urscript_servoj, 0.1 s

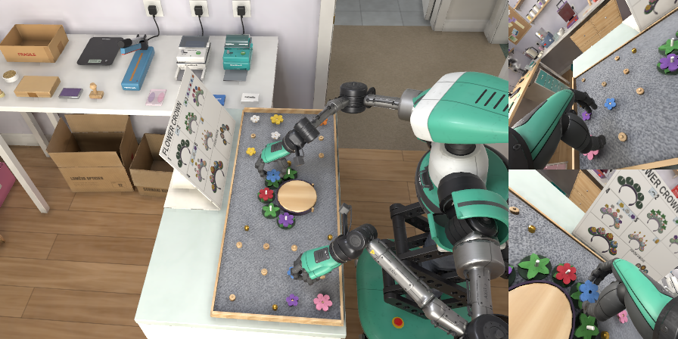R joints 87 30 -65 99 46 -91 59, 594 -60 53, -1 -1 -100, 100 -1 -1, 39, tips 15 19 124, 23 73 125, 6 74 125, -11 42 56, -22 42 51. L joints 122 88 -97 133 69 -77 56, 461 304 78, 0 0 -100, -99 -16 0, 53, tips 15 -13 124, 24 -81 125, 7 -80 125, -10 -40 66, -21 -39 59. Torso joints 178. Base. Camera 515 883 1190, 10 -64 -76, -99 -9 -5
servoj([1.5151, 0.5223, -1.1394, 1.7287, 0.8066, -1.5888, 1.0299]) # right
rq_move(152) # right
set_thumb([0.015, 0.019, 0.124]) # right
set_index([0.023, 0.073, 0.125]) # right
set_middle([0.006, 0.074, 0.125]) # right
set_ring([-0.011, 0.042, 0.056]) # right
set_little([-0.022, 0.042, 0.051]) # right
servoj([2.1246, 1.5415, -1.6950, 2.3235, 1.1994, -1.3423, 0.9797]) # left
rq_move(114) # left
set_thumb([0.015, -0.013, 0.124]) # left
set_index([0.024, -0.081, 0.125]) # left
set_middle([0.007, -0.080, 0.125]) # left
set_ring([-0.010, -0.040, 0.066]) # left
set_little([-0.021, -0.039, 0.059]) # left
set_torso([0.178])
set_base([0.000, 0.000, 0.0000])

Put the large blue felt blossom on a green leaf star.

rq_move(190) # right
set_thumb([0.016, 0.033, 0.122]) # right
set_index([0.023, 0.065, 0.124]) # right
set_middle([0.006, 0.066, 0.123]) # right
set_ring([-0.011, 0.043, 0.056]) # right
set_little([-0.022, 0.042, 0.050]) # right
servoj([2.1096, 1.6439, -1.6771, 2.3510, 1.1681, -1.3998, 1.0242]) # left
set_thumb([0.015, -0.012, 0.124]) # left
set_middle([0.006, -0.080, 0.125]) # left
set_base([0.000, 0.000, -0.0002])
